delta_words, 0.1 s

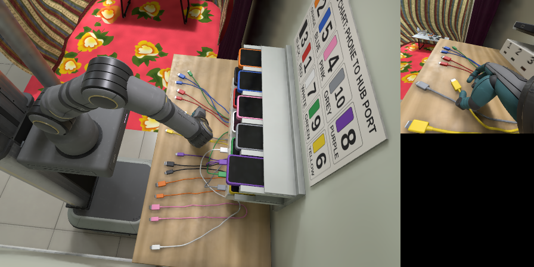R -5 807 485, -42 86 29, 54 -2 84, 14, tips 15 20 91, 15 57 91, 5 36 62. Base. Camera 832, 4 89 46, 100 -4 0

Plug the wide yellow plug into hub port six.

R left 4 down 2 away 7 cw 8 open 1t500500500i500500500m500500499 B500500500
